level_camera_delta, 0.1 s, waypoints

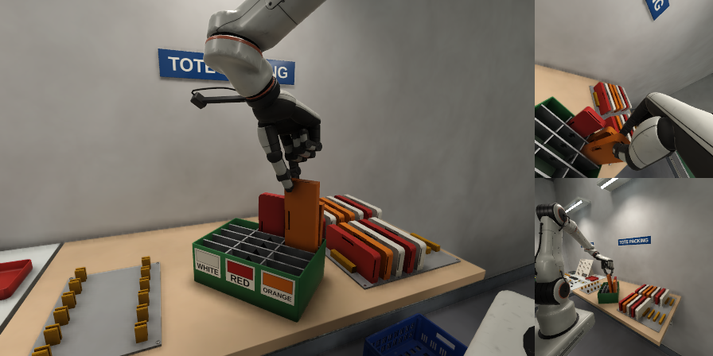R 57 143 564, 25 97 -1, 46 -11 88, 5, tips 23 48 177, 22 84 178, 9 64 89, -14 61 79, -31 60 72. Base. Camera 395, 0 24 97, 100 -2 0

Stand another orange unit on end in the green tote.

R500510500500500500495t502525492i505475490m500500500r500499501l501500500
